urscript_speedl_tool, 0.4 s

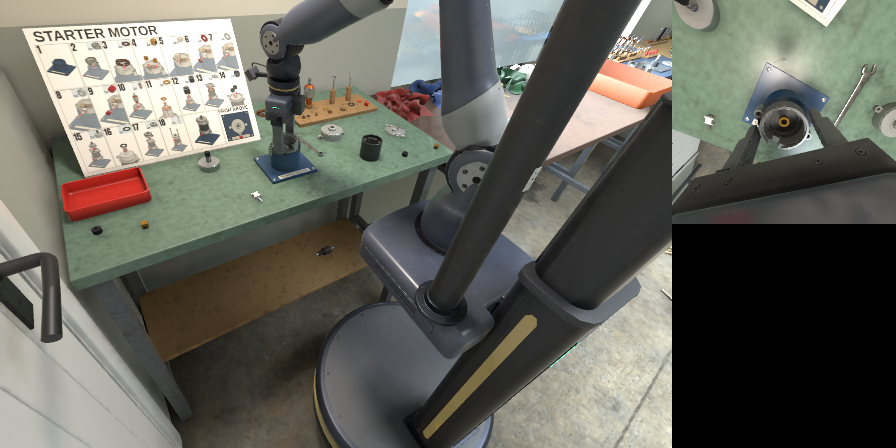R -86 428 735, 0 100 0, 21 0 98, 73. Base. Camera 1353, 6 69 72, 100 -9 0

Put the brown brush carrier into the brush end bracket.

speedl(in_tool([-0.001, 0.000, -0.017, 0.00, 0.00, 0.00]), a=5)
rq_move(87)
set_base([0.000, 0.000, 0.000])
